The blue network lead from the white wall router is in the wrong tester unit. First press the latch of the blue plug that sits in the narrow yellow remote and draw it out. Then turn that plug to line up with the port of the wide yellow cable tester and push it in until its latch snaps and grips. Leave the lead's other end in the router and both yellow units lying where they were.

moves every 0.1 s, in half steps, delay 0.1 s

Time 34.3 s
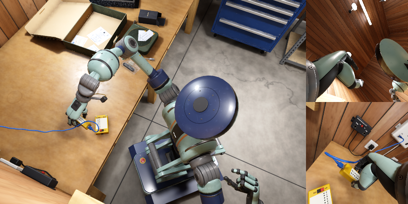C562 R430748351493600501436496423026t514524625i525564626m506565626r490542556e482723443 L581714284412491547473591467021t515478624i515428626m506456574r490460566e607815228

L450558433526506476500e489582553
L454564437526506478500e490578559
L457570444526508478500e491576565
L460574451528510480500e492572572
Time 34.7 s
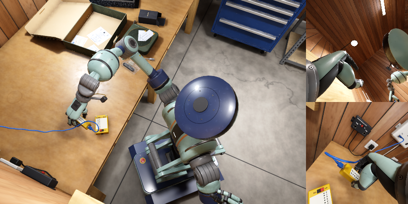C562 R430748351493600501436497423026t514524625i525564626m506565626r490542556e482724443 L570727269413497549488598486021t515478624i515428626m506456574r490460566e604832238

L463576457527512482500e491566576
L467578466529514485500e491562580
L470578473529514485500e492556582
L473580479529514487500e492550586
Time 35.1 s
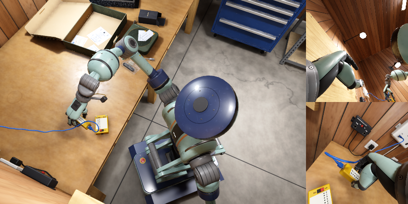C562 R430748351493600501436497423026t514524625i525564626m506565626r490542556e482723443 L561743260418496557501600508021t515478624i515428626m506456574r490460566e602847255

L476580486528516489500e491544590
L477578494528516491500e489538589
L476572500528516492500e489530587
L468566507527518494500e488522583
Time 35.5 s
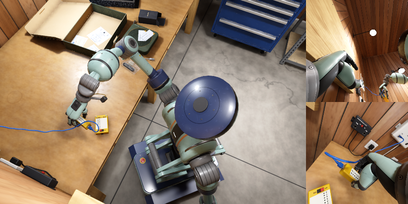C562 R430748351493600501436497423026t514524625i525564626m506565626r490542556e482724443 L556758258424491564510596526021t515478624i515428626m506456574r490460566e600857275

L463562514527520494500e487516577
L454556519527520494500e493512568
L445552523525522496500e494508558
L436544530523522498500e483504550
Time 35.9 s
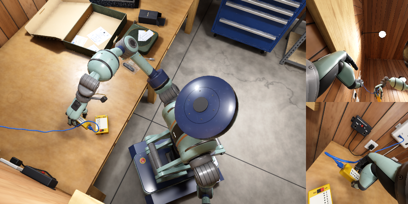C562 R430748351493600501436497423026t514524625i525564626m506565626r490542556e482724443 L547774260434478572520587545021t515478624i515428626m506456574r490460566e598861294

L427534534522520500500e488502535
L418522539518518499500e491502517
L414510542514518500500e485502495
L413494544508514501500e466504482
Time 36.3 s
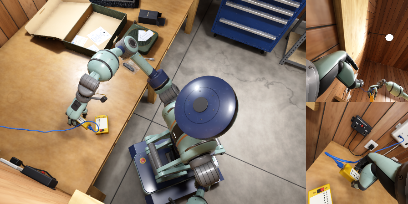C562 R430748351493600501436497423026t514524625i525564626m506565626r490542556e482724443 L534781267444466576527579555021t515478624i515428626m506456574r490460566e596862304

L413480546504510501500e461506465
L415468548500508500500e473502433
L419462547496504499500e467500419
L425458546492500499500e443498431
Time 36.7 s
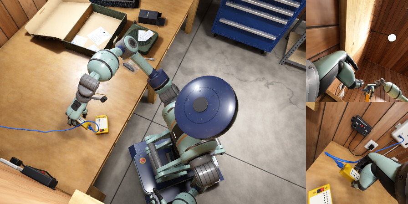C562 R430748351493600501436497423026t514524625i525564626m506565626r490542556e482724443 L513778278454461580532576556021t515478624i515428626m506456574r490460566e591863298

L430454545488498498500
L431448547484498499500
L433444548482496499500
L435440548480494499500
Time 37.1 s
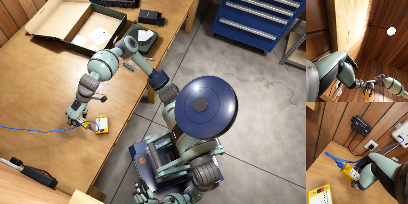C562 R430748351493600501436497423026t514524625i525564626m506565626r490542556e482723443 L497769289455467583533580550021t515478624i515428626m506456574r490460566e579862285

L437438548478492500500
L439438551476492500500
L440438553473492502500
L445442552473492502500
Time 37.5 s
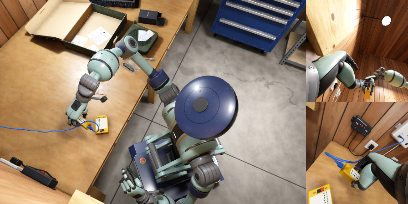C562 R430748351493600501436497423026t514524625i525564626m506565626r490542556e482723443 L485759298452479585532586540021t515478624i515428626m506456574r490460566e563853263

L447446550475492504500
L452452547475494504500
L454458547475496506500
L453464549474496508500
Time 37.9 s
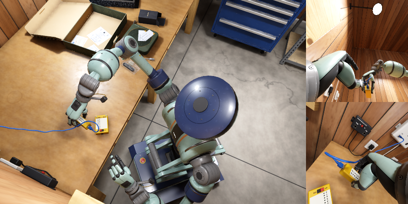C562 R430748351493600501436497423026t514524625i525564626m506565626r490542556e482723443 L471749311449496586529593522021t515478624i515428626m506456574r490460566e545838251

L453468551476496508500
L455474553476498510500
L455482553476500512500e444452509
L455488549478500512500e448460520
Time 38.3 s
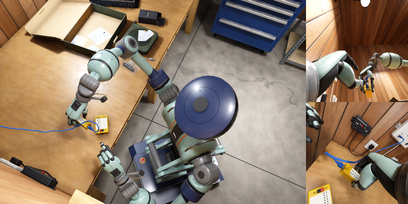C562 R430748351493600501436497423026t514524625i525564626m506565626r490542556e482723443 L460744321447508585523597505021t515478624i515428626m506456574r490460566e530827251

L457494548480502513500
L469496537484502511500
L482498525490500509500
L494498511495500503500
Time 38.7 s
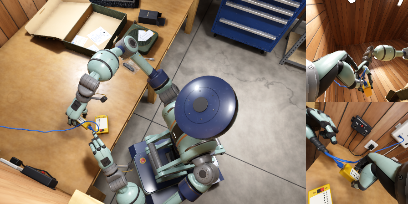C562 R430748351493600501436497423026t514524625i525564626m506565626r490542556e482723443 L450743330448516584514599490021t515478624i515428626m506456574r490460566e521819255

hold
hold
L504498503
R502500502
L504500503
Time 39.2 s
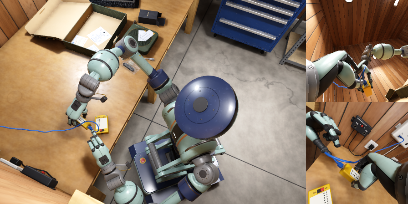C562 R430748351493600501436497423026t514524625i525564626m506565626r490542556e482723443 L449743332448517584512599488021t515478624i515428626m506456574r490460566e520818256

Re486496487 Le502504511
Re486490489 Le506500511
R504498501e485488491 Le508500513
Re483490491 Le508502515
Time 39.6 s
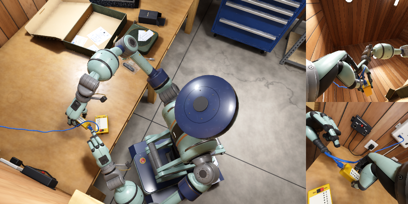C562 R430748351493600501436497423026t514524625i525564626m506565626r490542556e481722443 L449743332448517583512599488021t515478624i515428626m506456574r490460566e521818257

R504500501e483488491 Le507500517
Re483484493 Le509498518
Re483480493 Le513498520
Re483478493 L504498501e512496522
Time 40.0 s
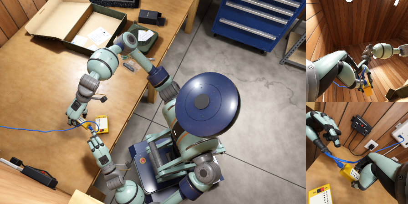C562 R430748351493600501436497423026t514524625i525564626m506565626r490542556e481719445 L449743332448517584512599488021t515478624i515428626m506456574r490460566e523817258

Re483476493 Le514496525
Re483476493 L502500502e516494525
Re481474493 Le516492527
R504500501e481474493 Le516492527
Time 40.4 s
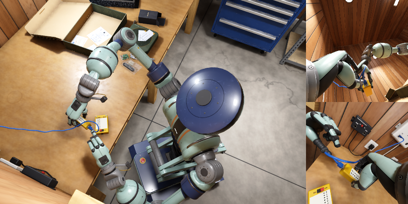C562 R430748351493600501436497423026t514524625i525564626m506565626r490542556e480713446 L449743332448517584512599488021t515478624i515428626m506456574r490460566e527815261

Re481474491 Le516490527
Re481476491 Le516488527
Re481474491 L502498500e515488529
Re482474489 Le515486529
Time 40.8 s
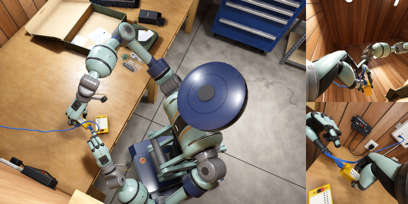C562 R430748351493600501436497423026t514524625i525564626m506565626r490542556e478707448 L449743332448517584512599488021t515478624i515428626m506456574r490460566e531812264

Re482474489 Le513484529
Re482476489 Le514482527
R504500503e482476487 Le514482527
Re482476487 Le512480526
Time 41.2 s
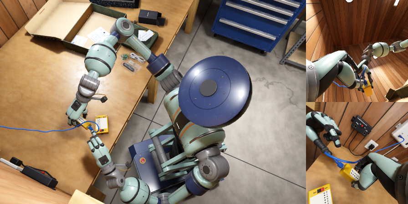C562 R430748351493600501436497423026t514524625i525564626m506565626r490542556e477700449 L449743332448516584512599488021t515478624i515428626m506456574r490460566e536809268

R504498501e480476486 Le512478526
R506498501e480474485 L502498500e512476526
Re480472485 Le510474526
Re481476483 Le509474522
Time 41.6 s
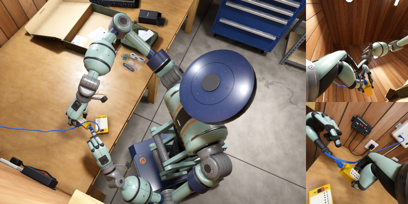C562 R430748351493600501436497423026t514524625i525564626m506565626r490542556e476694449 L449743332448516584512599488021t515478624i515428626m506456574r490460566e540805273

Re481482483 L502498502e505478519
Re483488483 Le499482516
Re485490483 Le498484514
R504496501
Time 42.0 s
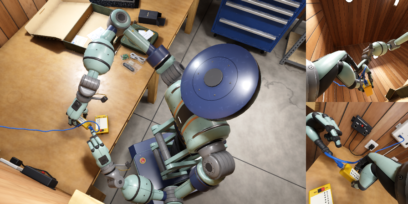C562 R430748351493600501436496423026t514524625i525564626m506565626r490542556e474689449 L449743332448516584512599488021t515478624i515428626m506456574r490460566e544801276

Re487496484 Le495488507
hold
hold
hold
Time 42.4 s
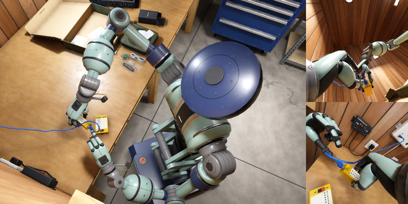C562 R430748351493600501436496423026t514524625i525564626m506565626r490542556e474687449 L449743332448516584512599488021t515478624i515428626m506456574r490460566e545799277

hold
hold
L501498504t500496500i500504500
L499502508t500495499i500506499m500500499e488492498
L493506515t500499500i500502500m499500500e485488493
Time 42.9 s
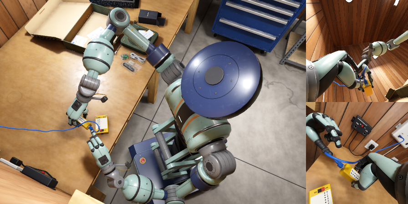C562 R430748351493600501436496423026t514524625i525564626m506565626r490542556e474688449 L449743332448516584512599488020t515478624i515428626m506456574r490460566e545799277

L490510521t500498500i500503500m500499500e483488493
L490514525t500493499i500508498m500500499r500500498e482490499
L488514524t500499501i500501500m501500500r500500501
L490508523m500500501r500500501
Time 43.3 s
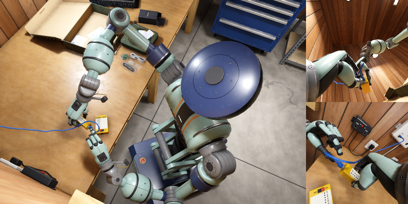C562 R430748351493600501436496423026t514524625i525564626m506565626r490542556e474687449 L447746336448516584512599488013t515473624i516434625m506456574r490460566e544798275

L492504521t500504501m500500501r500500501
L493502517498498500500
L494502513
L496500510
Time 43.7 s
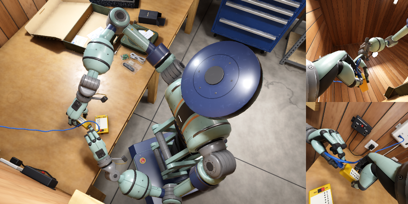C562 R430748351493600501436496423026t514524625i525564626m506565626r490542556e474687449 L444748340447517583512599488015t515475625i516432626m506456574r490460566e542798278

L499498506
L501498504
hold
L504498501
